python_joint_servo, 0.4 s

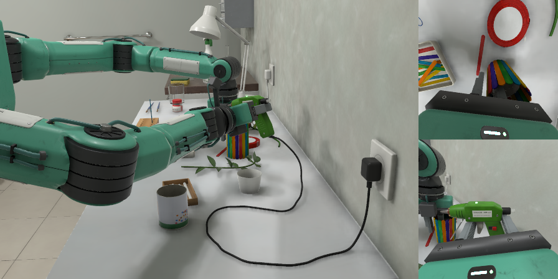R joints 75 4 -92 75 157 26 80, 735 241 181, 68 73 -3, 68 -63 37, 55. L joints 83 54 -88 82 86 -85 -84, 660 409 58, 1 0 -100, 93 -37 1, 20. Torso joints 524. Base. Camera 636 -801 438, -3 95 -30, 100 2 -4
right.servo_j([1.317, 0.065, -1.597, 1.310, 2.735, 0.449, 1.389])
right.gripper.move(0.055)
left.servo_j([1.442, 0.945, -1.541, 1.430, 1.503, -1.476, -1.463])
left.gripper.move(0.020)
torso.move(0.524)
base.move(0.000, 0.000, 0.000)

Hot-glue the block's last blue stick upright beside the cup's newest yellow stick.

right.servo_j([1.317, 0.066, -1.597, 1.311, 2.735, 0.449, 1.389])
left.servo_j([1.505, 0.955, -1.501, 1.447, 1.527, -1.571, -1.459])
